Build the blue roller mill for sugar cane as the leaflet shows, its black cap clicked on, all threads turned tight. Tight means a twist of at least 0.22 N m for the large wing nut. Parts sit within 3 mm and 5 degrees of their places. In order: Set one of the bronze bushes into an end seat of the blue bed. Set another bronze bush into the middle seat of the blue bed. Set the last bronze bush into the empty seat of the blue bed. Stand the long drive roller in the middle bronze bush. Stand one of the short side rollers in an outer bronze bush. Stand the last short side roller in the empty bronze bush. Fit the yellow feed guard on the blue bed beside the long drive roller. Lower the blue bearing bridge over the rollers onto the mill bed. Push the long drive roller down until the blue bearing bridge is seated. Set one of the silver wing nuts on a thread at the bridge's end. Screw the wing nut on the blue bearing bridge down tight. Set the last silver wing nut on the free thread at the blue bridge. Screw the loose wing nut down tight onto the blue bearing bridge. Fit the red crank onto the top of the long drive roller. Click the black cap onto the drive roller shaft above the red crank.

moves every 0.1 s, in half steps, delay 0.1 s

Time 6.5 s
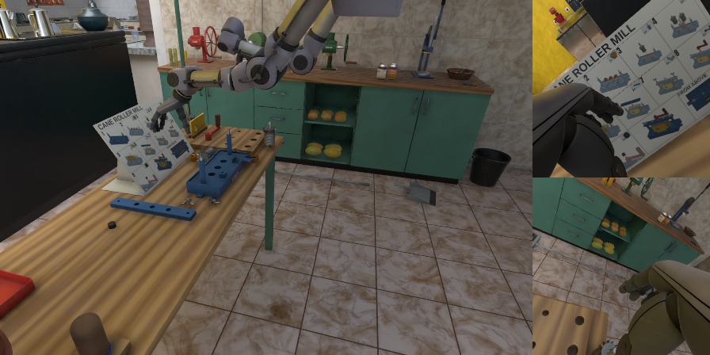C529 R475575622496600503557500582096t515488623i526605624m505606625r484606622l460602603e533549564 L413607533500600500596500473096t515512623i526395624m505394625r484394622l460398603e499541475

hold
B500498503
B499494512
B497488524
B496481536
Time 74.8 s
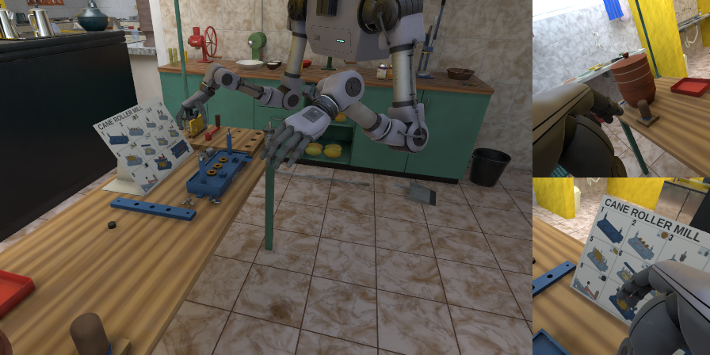C529 R426606551504592462400507506076t515503625i525593626m505594625r489540565l473538559e520592595 L508582422460591494556530577096t515512623i526395624m505394625r484394622l460398603e604589474

R483466520502512501500m500501500
R491482511
hold
hold
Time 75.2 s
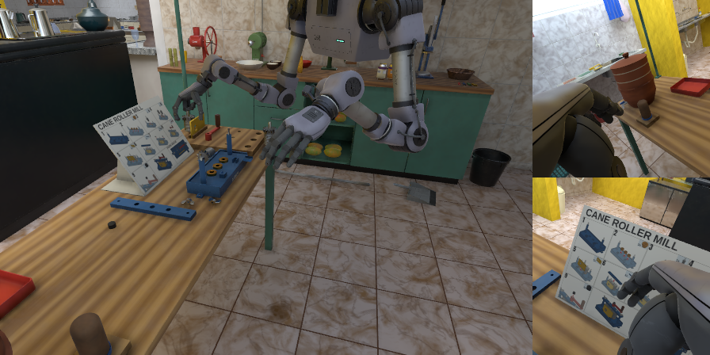C529 R423602554501593462401506511080t515500624i525594625m505594625r489540566l473537560e516591597 L508582422460591494556530577096t515512623i526395624m505394625r484394622l460398603e604589474

R500500500
B500500499
B502499492
B504497480
B507495464
B510493450
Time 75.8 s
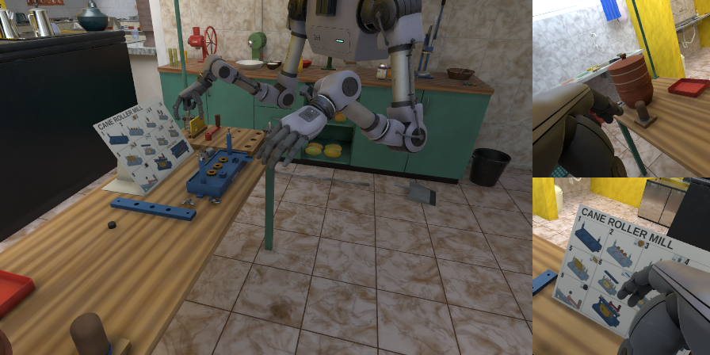C529 R422602559500593462401506515080t515500624i525594625m505594625r489540566l473537560e517591600 L502582424459591496559530575096t515512623i526395624m505394625r484394622l460398603e598589473

B512492438
B514490430
B514490425
B515489424
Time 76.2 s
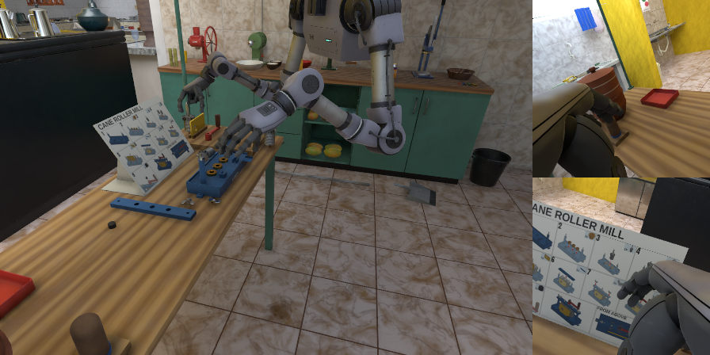C529 R421602587493592463406506533080t515500624i525594625m505594625r489540566l473537560e521591610 L474582439459591503572530563096t515512623i526395624m505394625r484394622l460398603e576589470

B514490427
B513490430
B511492440
B510493451
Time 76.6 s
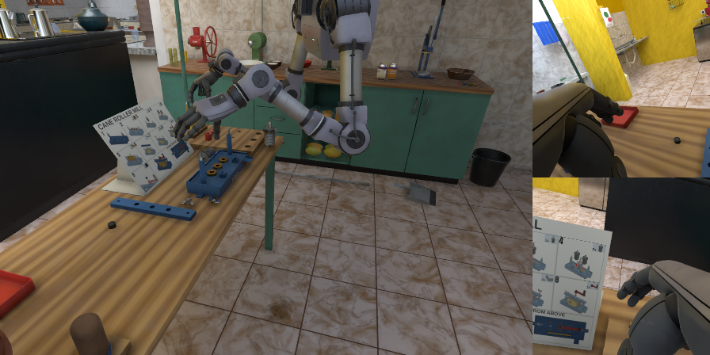C529 R425602618485592465414506551080t515500624i525594625m505594625r489540566l473537560e528591619 L447582462461591511583530547096t515512623i526395624m505394625r484394622l460398603e554589471

B507495464
B504498481
hold
hold
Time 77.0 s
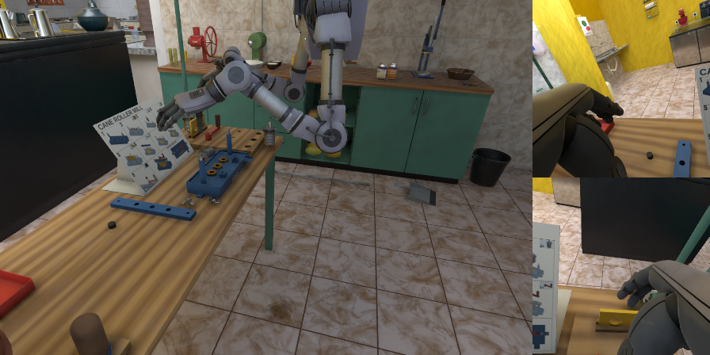C529 R429602631482593466419506559080t515500624i525594625m505594625r489540566l473537560e530591622 L436582474462591515587530539096t515512623i526395624m505394625r484394622l460398603e546589472

hold
hold
hold
hold
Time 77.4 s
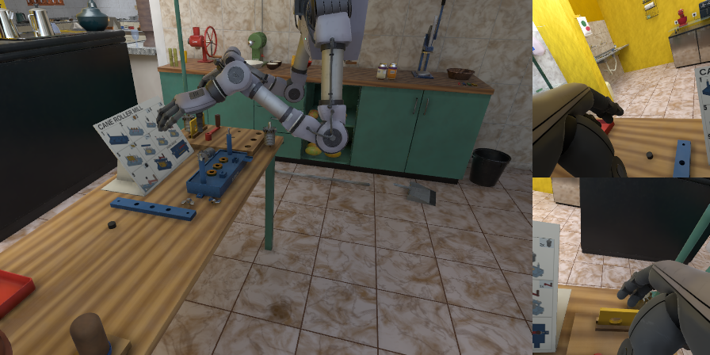C529 R428602630483593466419506559080t515500624i525594625m505594625r489540566l473537560e530591622 L437582473462591515587530539096t515512623i526395624m505394625r484394622l460398603e546589472

R484504521502508501500
R467510545503516499500
R457518568504520500500
R459526580504522500500
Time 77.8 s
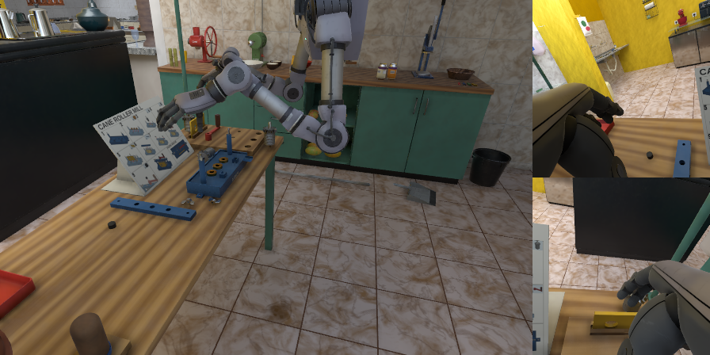C529 R424603636480593469424506564080t515500624i525594625m505594625r489540566l473537560e526589626 L437582473462591515587530539096t515512623i526395624m505394625r484394622l460398603e546589472

R463536588504522500500
R464540591504522500500
R459544590506522502500
R456546581506522502500
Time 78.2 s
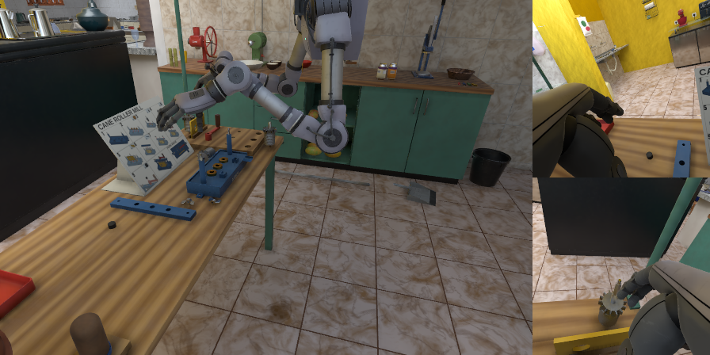C529 R416611655476594475435504576080t515500624i525594625m505594625r489540566l473537560e521586635 L437582473462591515587530539096t515512623i526395624m505394625r484394622l460398603e546589472

R451550571506524502500
R450548556504522500500
R455542540504518500500
R464530527504512500500
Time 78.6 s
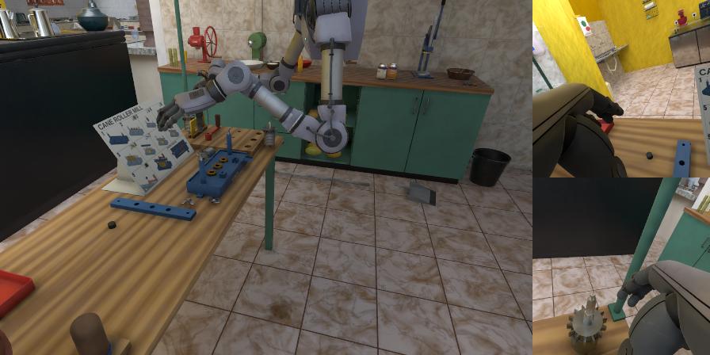C529 R406620669473594481447501585080t515500624i525594625m505594625r489540566l473537560e510582635 L437582473462591515587530539096t515512623i526395624m505394625r484394622l460398603e546589472

R480518513
R492506505502504501500
hold
R501500498
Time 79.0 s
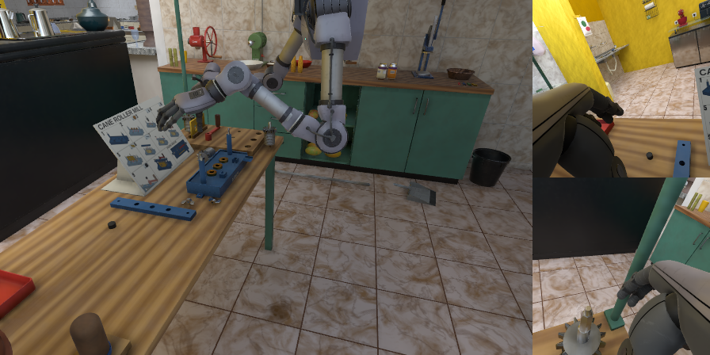C529 R402623672472595484451500587080t515500624i525594625m505594625r489540566l473537560e507581634 L437582473462591515587530539096t515512623i526395624m505394625r484394622l460398603e546589472

hold
hold
R487516487498494499500
R474530474498488499500
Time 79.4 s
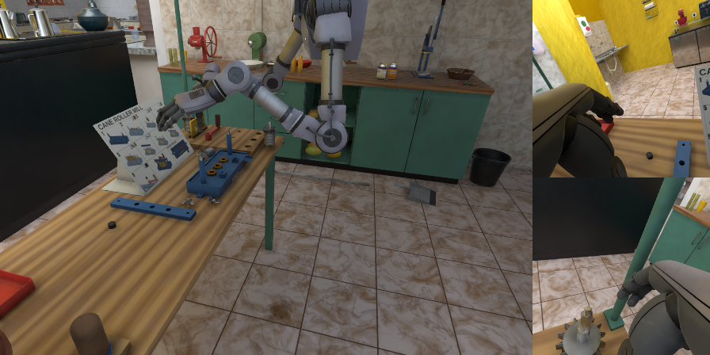C529 R401625671472595484450500586080t515500624i525594625m505594625r489540566l473537560e506581634 L437582473462591515587530539096t515512623i526395624m505394625r484394622l460398603e546589472

R470538469500488500500
R475538472500490500500
R485536483500492500500
R493534493
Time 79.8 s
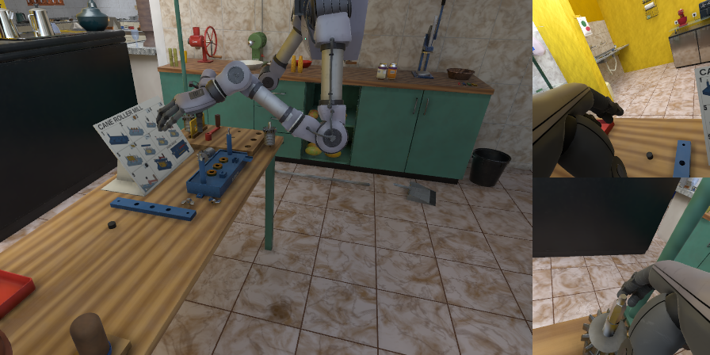C529 R396632666474595481443501582080t515500624i525594625m505594625r489540566l473537560e501579629 L437582473462591515587530539096t515512623i526395624m505394625r484394622l460398603e546589472

R498534499
R501530498
R500520500
hold
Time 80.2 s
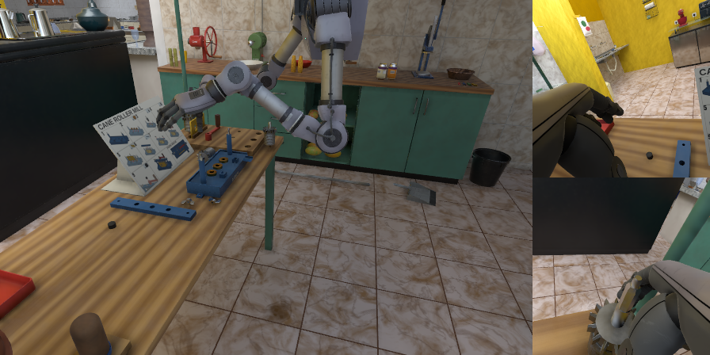C529 R396638665474595481443500582080t515500624i525594625m505594625r489540566l473537560e499578628 L437582473462591515587530539096t515512623i526395624m505394625r484394622l460398603e546589472

hold
Rt500503500i500497500m500498500
Rt500506500i499494500m500495500
Rt500506500i499494500m500495500
Rt500506500i499494500m500495500
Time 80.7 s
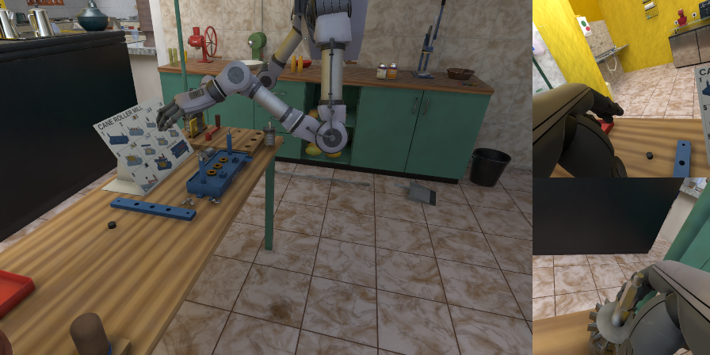C529 R396638665474595481443500582071t515504624i524589625m505591625r489540566l473537560e499578628 L437582473462591515587530539096t515512623i526395624m505394625r484394622l460398603e546589472

Rt500506500i499494500m500495500
Rt500505500i499494500m500495500
Rt500505500i500499500m500495500
Rt500505500m500495500
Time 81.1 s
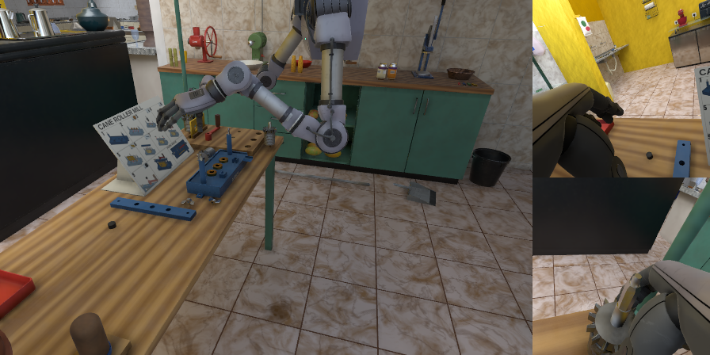C529 R396638666474595481443500582060t515510624i524584625m505585625r489540566l473537560e499578628 L437582473462591515587530539096t515512623i526395624m505394625r484394622l460398603e546589472

Rt500500501m500495500
Rt501504500i500496500m500498500
Rt501518498i499489500m500492499r500500498l500500498
Rt502531494i499483499m500487497r500500497
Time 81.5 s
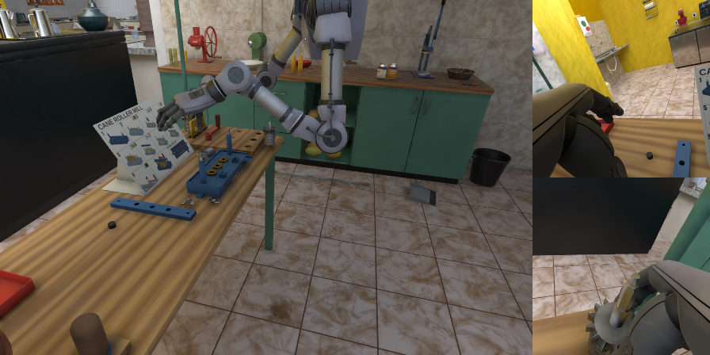C529 R396638666474595481443500582055t515513624i524583625m505582625r489540566l473537560e499578628 L437582473462591515587530539096t515512623i526395624m505394625r484394622l460398603e546589472

Rt502533492i499483498m500484496l500500497
Rt503533491i498480497m500481495r500500497
Rm500480495r500500497l500500498
Rt505531492l500500498
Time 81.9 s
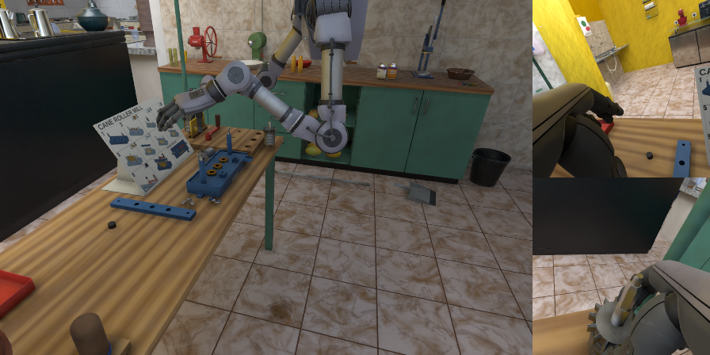C529 R396638666474595481443500582048t513517624i524581625m505580625r489540561l473537556e499578628 L437582473462591515587530539096t515512623i526395624m505394625r484394622l460398603e546589472

Rr500500497l500500498
hold
Rt505532491r500501497l500501498
R501496498 L504502500
R501474498 L521516504503500499500
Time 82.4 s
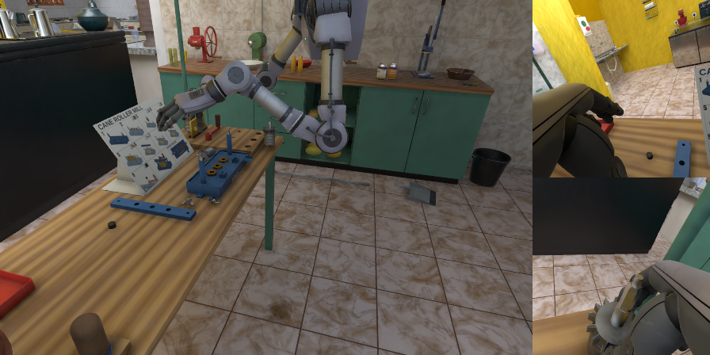C529 R396638665474595481443500582048t514517624i524580625m505580626r488541558l473538554e499579628 L437582473462591515587530539096t515512623i526395624m505394625r484394622l460398603e547589472

R501446498m500481494r500501498l500501498 L542532508505502496500
R502416494501498503500 L562546513508502495500
R506400487501496503500 L571554519510502495500
R515386476500494500500 L580562520510504495500
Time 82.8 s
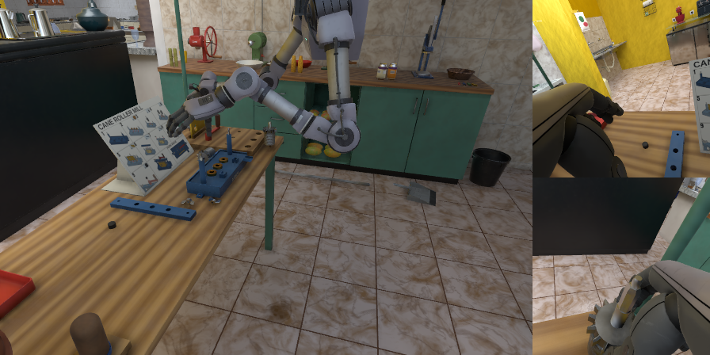C529 R397628664474595481442500582048t513517624i523579625m505580626r488542556l472539552e504581629 L447589475464591519588526540096t515512623i526395624m505394625r484394622l460398603e563586471

R521386471500494500500t507533491r500501500l500501499 L579562517509504494500
R521384466500494500500 L579560517509504494500
R528394463500492500500 L575560519511502493500
R545408455500490500500 L578562519511502493500
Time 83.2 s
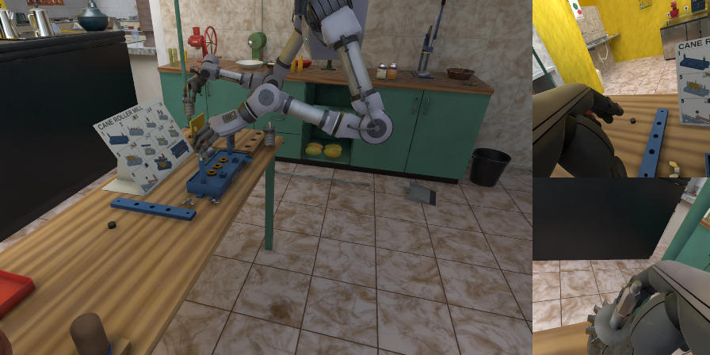C529 R403604656475595480439500579047t514517624i523579625m505579626r488543556l472540551e507582629 L466604479470592527590518539096t515512623i526395624m505394625r484394622l460398603e584577471

R564434448500490500500 L579560517510502495500
R577462438500492500500 L578558516509504494500
R580484430500494500500 L570554513509504494500
R570506431500494500500 L550540510508502495500
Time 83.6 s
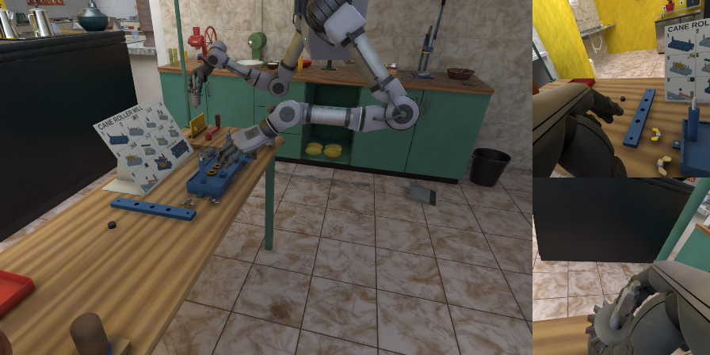C529 R416597645476595479435500576047t514517624i523579625m505579626r488543556l472540551e518588623 L481614483474591532591513538096t515512623i526395624m505394625r484394622l460398603e598567474

R558516430 L537530509505502496500
R542518444500496500500 L517516506
R528512459
R512500481
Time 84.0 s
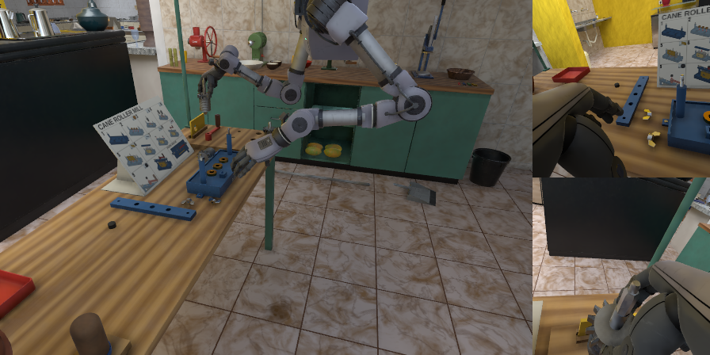C529 R428601632477595479432500574047t514517624i523579625m505579626r488543556l472540551e528591609 L488620484476590535592510538096t515512623i526395624m505394625r484394622l460398603e602564476

R503496495
hold
hold
R499492502
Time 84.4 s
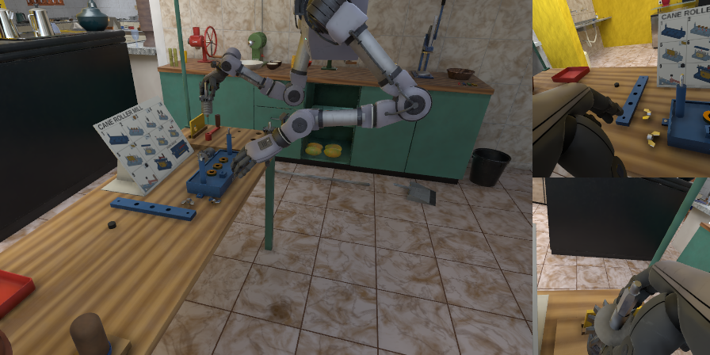C529 R429602630477595479432500574047t514517624i523579625m505579626r488543556l472540551e529592607 L487620484476590535592510538096t515512623i526395624m505394625r484394622l460398603e602564476

hold
hold
R496492502
hold
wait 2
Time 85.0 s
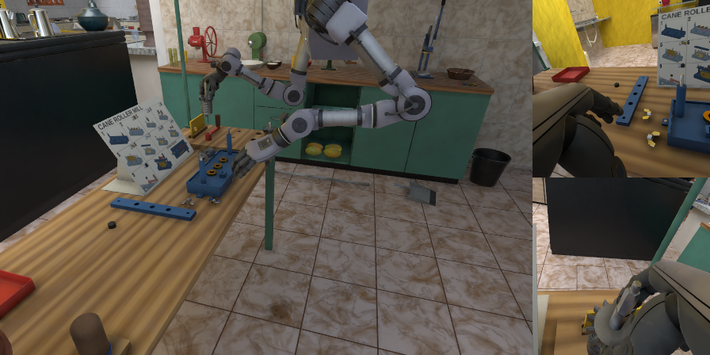C529 R429602630477595479432500574047t514517624i523579625m505579626r488543556l472540551e528592607 L487620484476590535592510538096t515512623i526395624m505394625r484394622l460398603e602564476

hold
B500506500
B501515500
B502527500
L496498495 B502537500
B503547500
